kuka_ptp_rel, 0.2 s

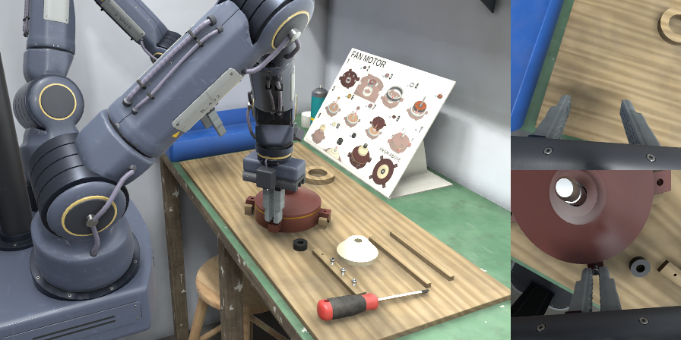R joints -4 46 23 106 131 -50 22, 425 -58 63, 0 0 -100, 62 -79 0, 8. L joints 14 13 5 128 110 -19 58, 435 291 135, 47 7 -88, 15 -99 0, 59. Torso joints 513. Base. Camera 8 -875 568, 38 83 -41, 91 -42 0

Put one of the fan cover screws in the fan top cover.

R: PTP_REL {A1 0.10, A2 0.14, A3 -0.01, A4 -0.28, A5 0.01, A6 -0.09, A7 -0.23}
R: GRIP(0.5)
